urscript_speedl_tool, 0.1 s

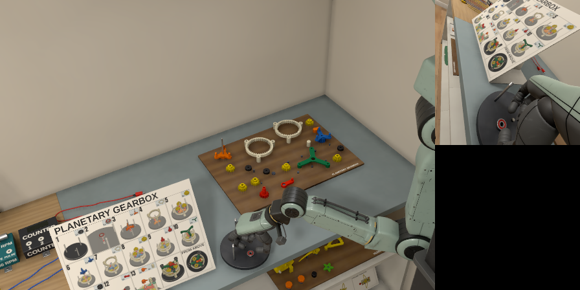R 10 1237 974, -2 100 0, -94 -2 33, 18, tips 22 30 129, 23 82 131, 8 53 90, -13 49 80. Base. Camera 1271, -5 64 77, 100 8 0

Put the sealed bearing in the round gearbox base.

speedl(in_tool([-0.002, 0.000, 0.074, 0.00, 0.00, 0.00]), a=5)
rq_move(214)
set_thumb([0.000, 0.000, 0.000])
set_index([0.000, 0.000, 0.000])
set_middle([0.000, 0.000, 0.000])
set_ring([0.000, 0.000, 0.000])
set_base([0.000, 0.000, 0.00])
